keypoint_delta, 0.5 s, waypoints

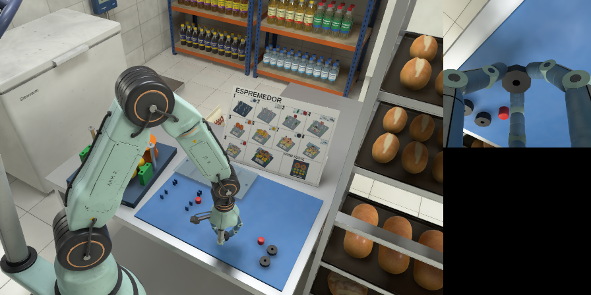R 12 957 671, 0 100 0, 20 0 98, 26, tips 0 -21 145, 17 10 146, -19 11 146. Base. Camera 1022, 0 66 75, 100 -1 0

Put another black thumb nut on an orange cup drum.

R443446595521500516477500483t500521489i474486483m528484482
